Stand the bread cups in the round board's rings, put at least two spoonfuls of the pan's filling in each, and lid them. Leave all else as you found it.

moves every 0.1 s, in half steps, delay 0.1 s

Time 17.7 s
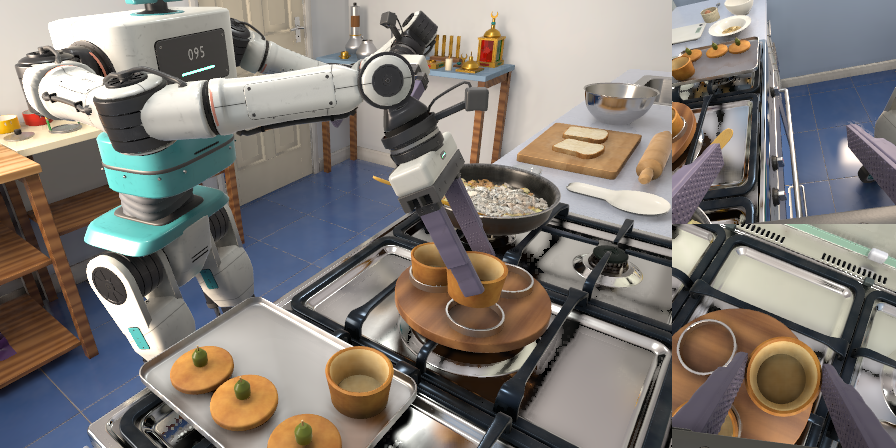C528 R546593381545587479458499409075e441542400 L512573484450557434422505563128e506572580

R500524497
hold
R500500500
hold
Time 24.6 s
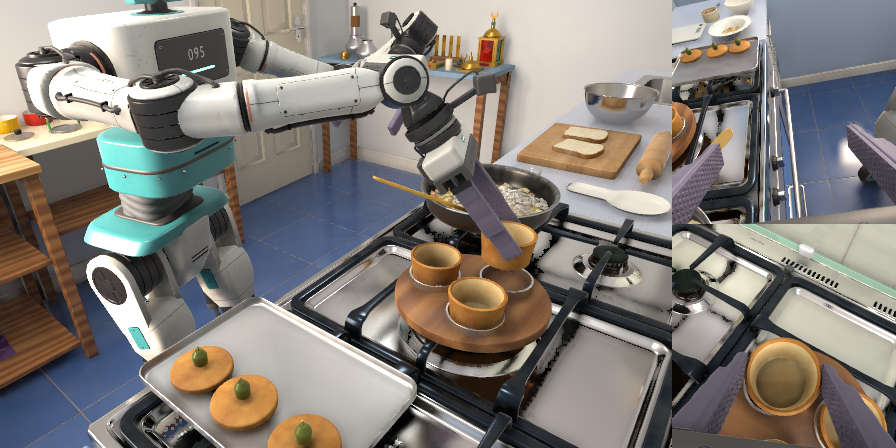C528 R562591400559579481470500405074e447543408 L512573485450557434423505563128e506572580

R500522500
R499508498499500498500
hold
hold
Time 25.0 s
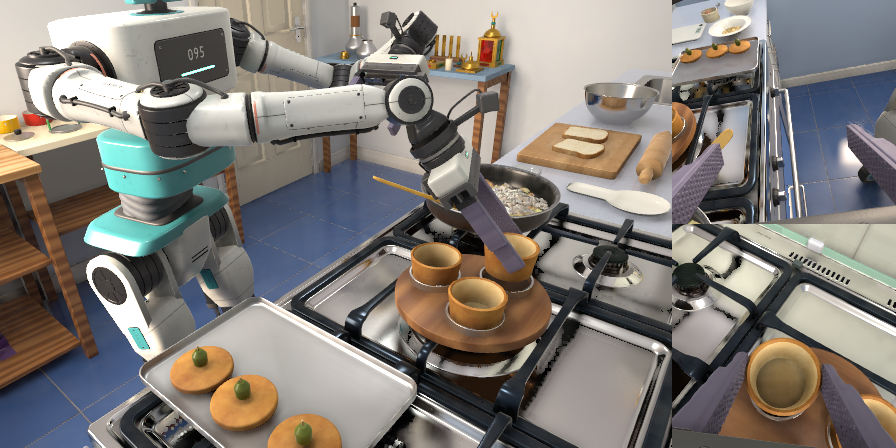C528 R563596401560578482471500404074e448546409 L512573484450557434423505563128e506572580

hold
hold
R499512498
R499526498
R499530498
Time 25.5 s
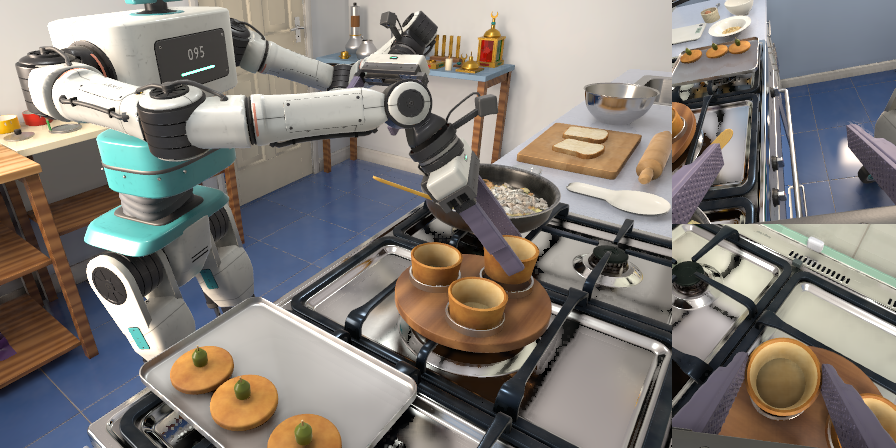C528 R563599401560578482471500404074e448547409 L512573484450557434423505563128e506572580

R500520500500500500516
R500512500
hold
hold
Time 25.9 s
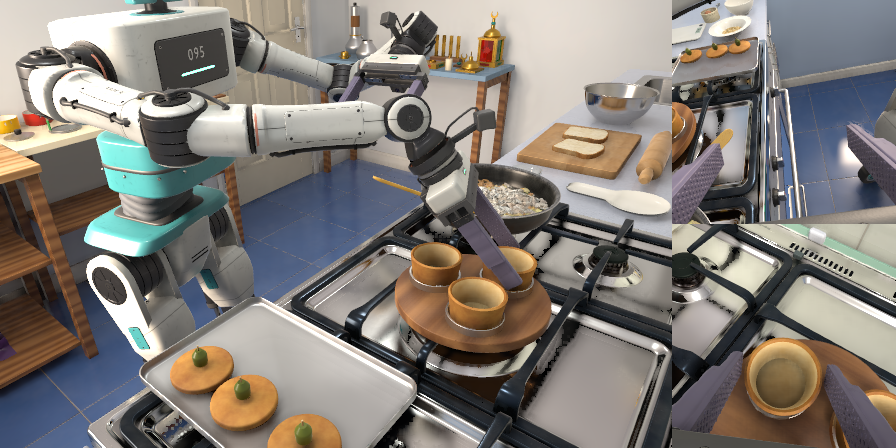C528 R563602401560578482471500404090e448549409 L512573484450557434423505563128e506572580

hold
hold
R500476500 L500500500500500500460
R499450498 L500500500500500500460
R488428492500496500500 L500500500500500500460
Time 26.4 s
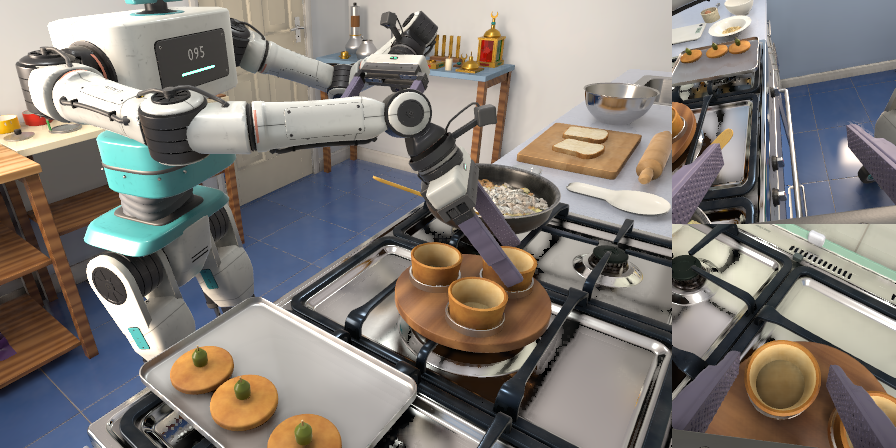C528 R563596401560578482471500404090e448546409 L512573484450557434423505563122e506572580

R473422484500492500460 L500500500500500500460
R451432470500488500460 L500500500500500500460
R432448460500486500460 L500500500500500500460
R426454455502484499500 L500500500500500500475
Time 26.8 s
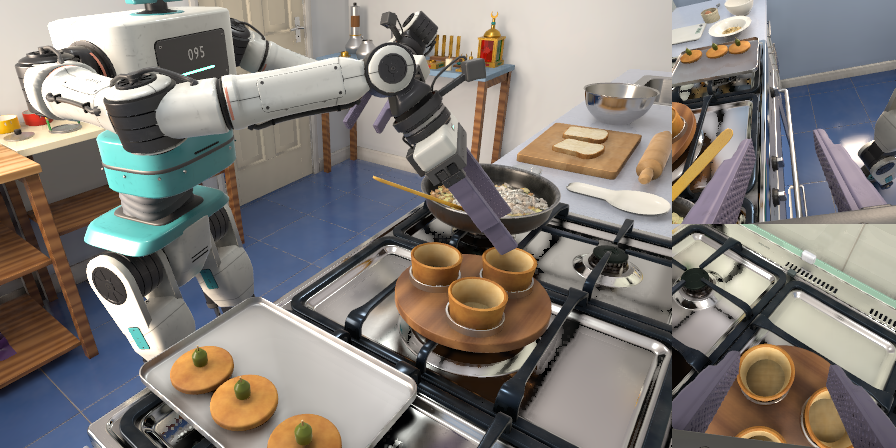C528 R553582395561578487479500402086e438541397 L512573485450557434423505563042e506572580

R423458455502482499460
R424458457500482500465
R424460457500482500500
R426458455500482500500
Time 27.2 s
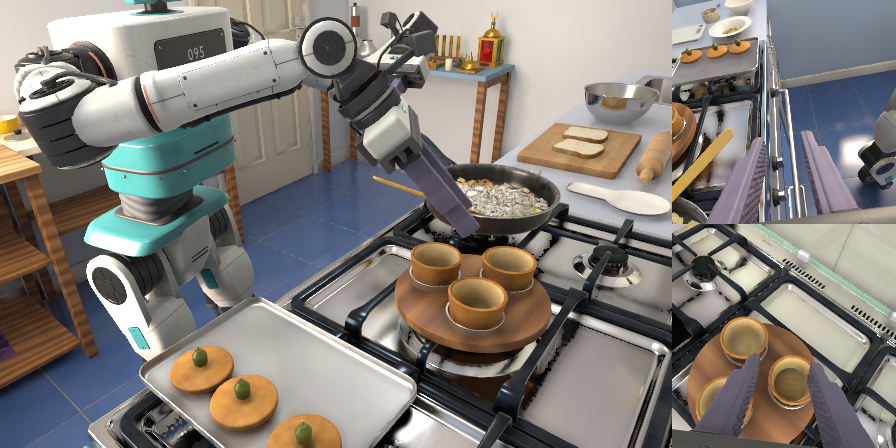C528 R536572386564577495492500400031e421540386 L512573485450557434423505563036e506573580

R424460454500482500500
R427460457500484500500
R434464462501486502500
R453472472501488502500
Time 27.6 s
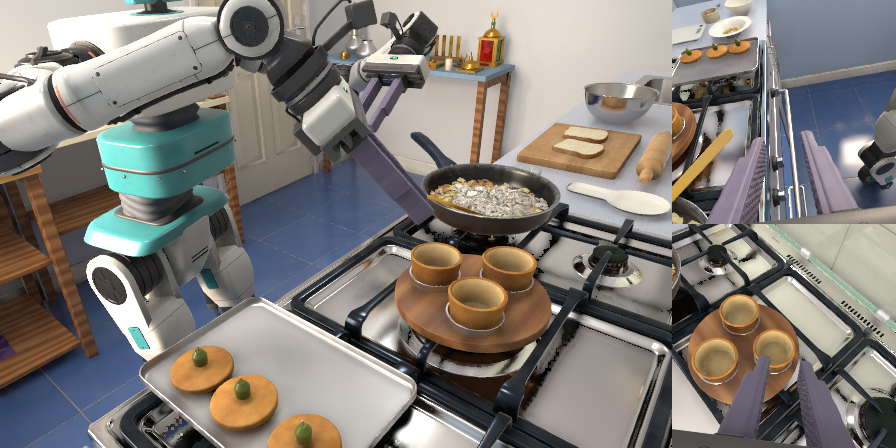C528 R521563376564577503504500400030e407539380 L512573485450557434423505563036e506573580

R472484482500492500500
R488494492
R496500498
hold
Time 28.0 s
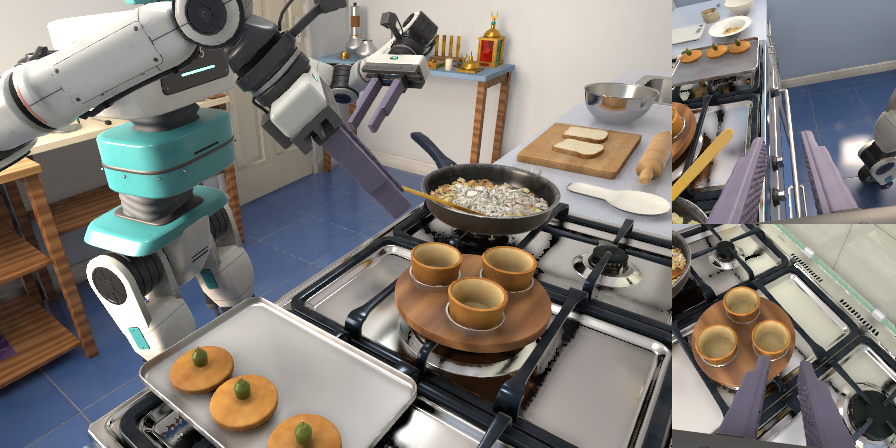C528 R517561374564577505508500400030e404538380 L512573485450557434423505563036e506573580

hold
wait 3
L503502497502498499500
L508504494502496496500
L514508488502494493500
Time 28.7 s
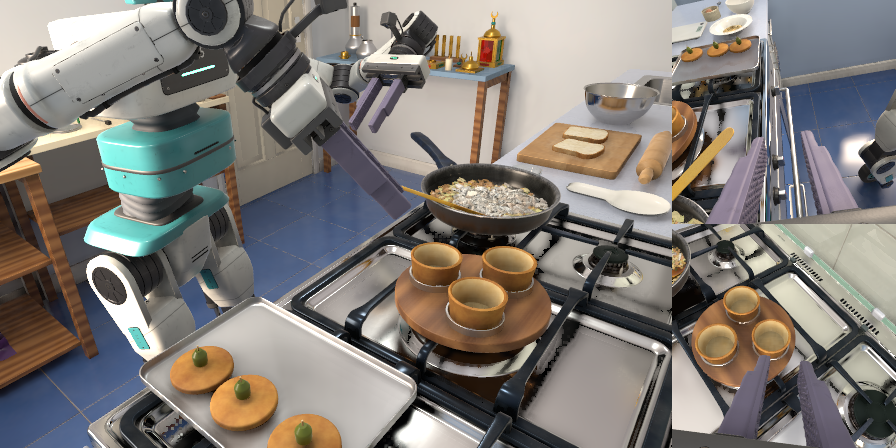C528 R517561374564577505508500400030e404538380 L513574484452558434422506562036e506572580

L521512485502490490500
L529514481502486487500
L536514480503484485500
L543514477502482480500
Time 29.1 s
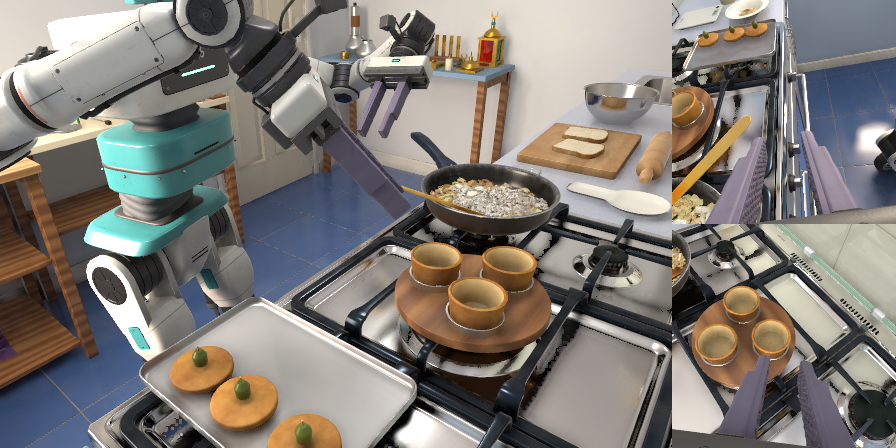C528 R517561374564577505508500400030e404538380 L519576480464563431417512555036e507572580

L552514475501480476500
L556510474501480473500
L563506473498478470500e504490502
L570498472496476467500e504488505
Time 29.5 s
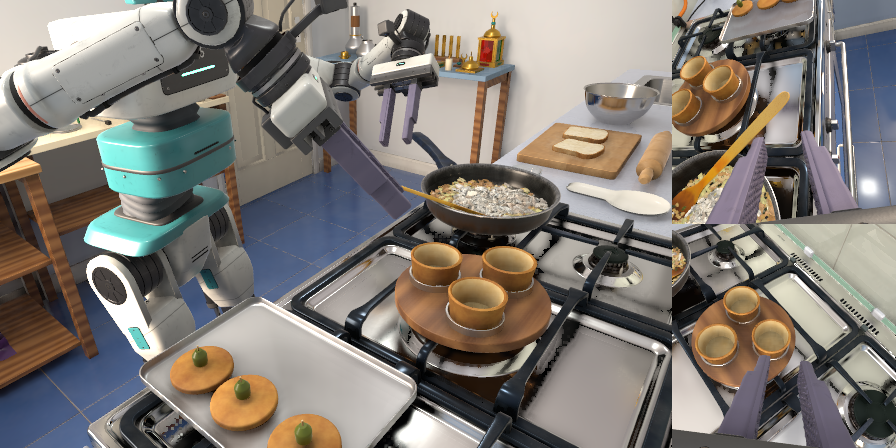C528 R517561374564577505508500400030e404538380 L531579474488568428414529542036e507570580

L575490474495476463500e504488502
L575478474494478458500e504488502
L575466474491480455500e504488502
L572452473487482451500e504488502
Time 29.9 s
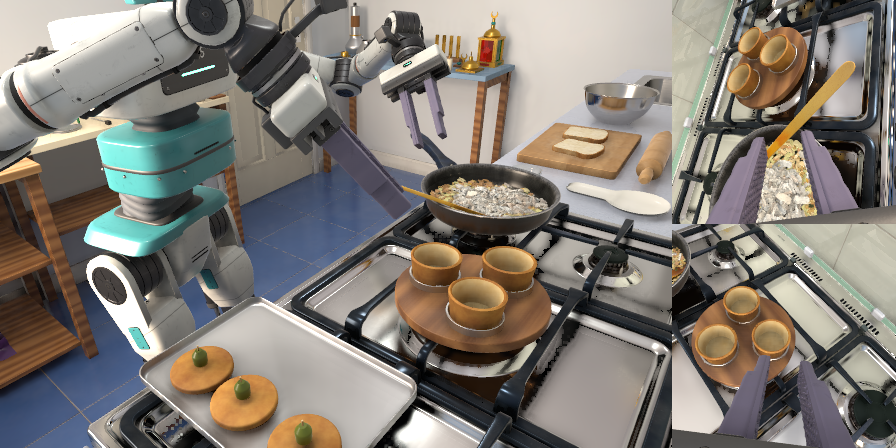C528 R517561374564577505508500400030e404538380 L545575469516564425419552528036e508568580

L565436471486484446500e504488502
L552422469483488443500e504486502
L535406468481494440500e503488503
L517398467481500437500e503488503
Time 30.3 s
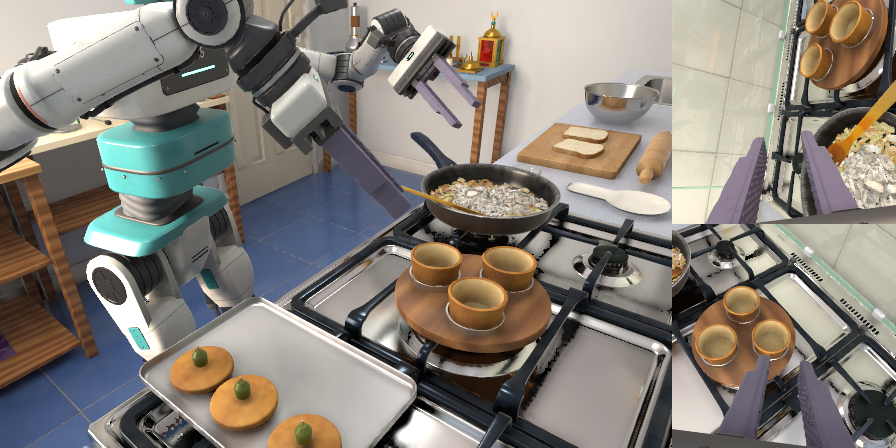C528 R517561374564577505508500400030e404538380 L559558461549538421450586511036e509564580

L493390464480506436500e504486502
L468386462481512435500e504486502
L444386461482516432500e504484502
L432388463482520429500e503486497
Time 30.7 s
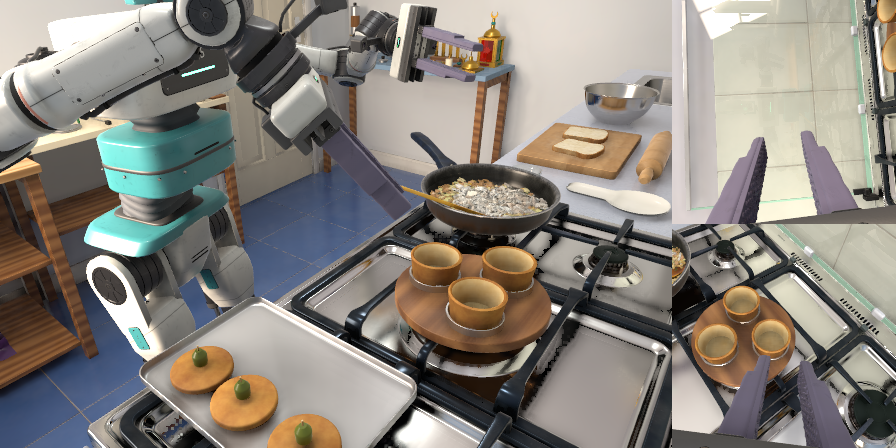C528 R517561374564577505508500400030e404538380 L553533453552500414498600499036e510561580

L432394466486520425500e505486493
L432404469491520421500e505488488
L425422470497520419500e505488488
L416450469503520417500e505486488
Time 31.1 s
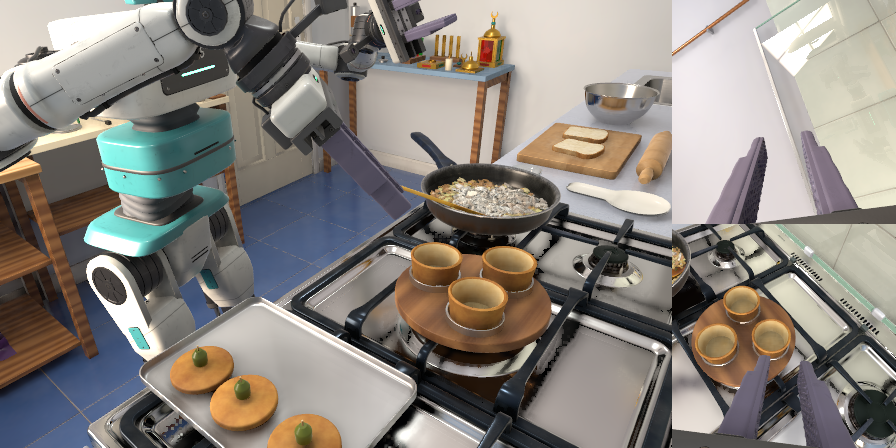C528 R517561374564577505508500400030e404538380 L537513446528470409553584489036e511557578

L408478468508520417500
L409512467517520418500
L416540469523520418500e505482488
Re497494500 L427568473529520420500e504486486
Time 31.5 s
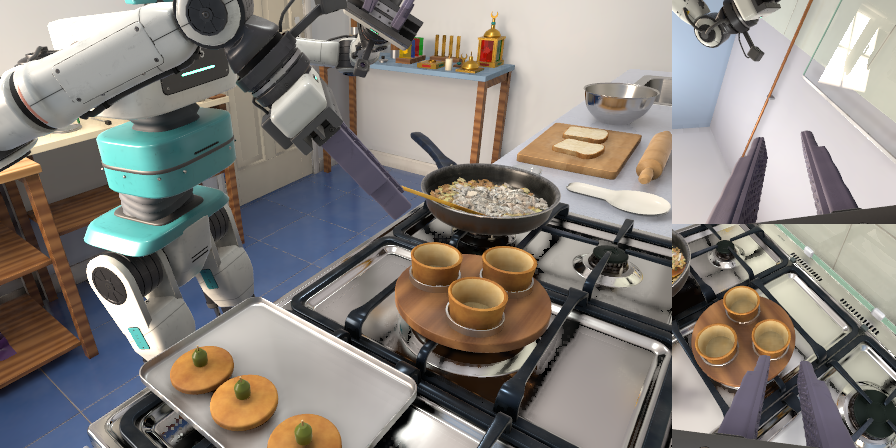C528 R517561374564577505508500400030e404538380 L520512440499471404588545485036e512555576

L437592475535518421500e504482486
L435606479540522417500e506470482
L430618486543526411500e506462474
L442624497545526407500e505456472
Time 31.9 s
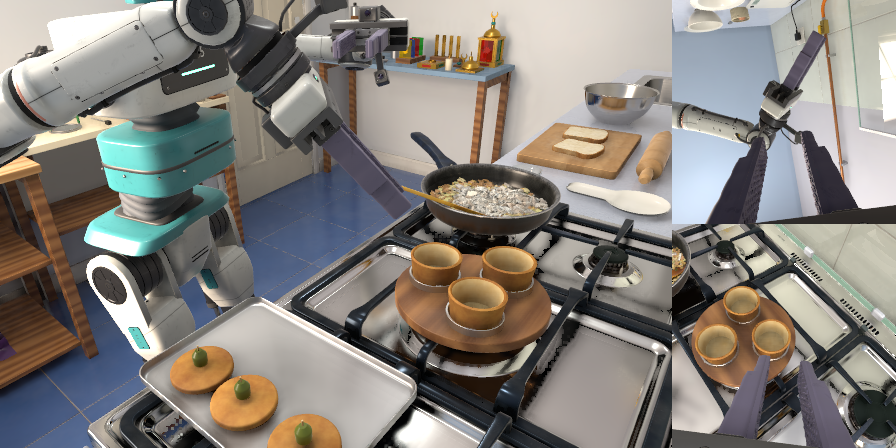C528 R517561374564577505508500400030e404537380 L503536434473512404594483471036e514548571

L467624510546524406500e505450472
L502618521547520410500e503450469
L536602533547516413500e500454469
L560580541545512417500e498454473
